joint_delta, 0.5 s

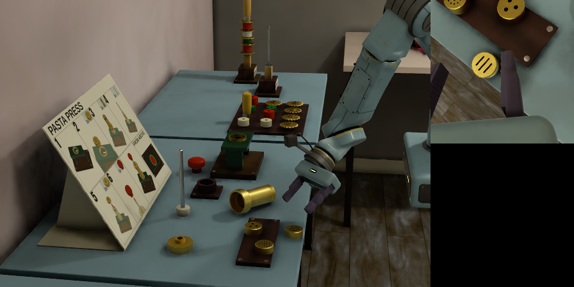R joints -67 51 -32 131 1 -64 -133, 453 356 75, 57 57 -59, 71 -70 2, 61. Torso joints 499. Camera 341 1790 727, 18 -92 -34, -98 -18 -2

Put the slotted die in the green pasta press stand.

R500523511489520488505487
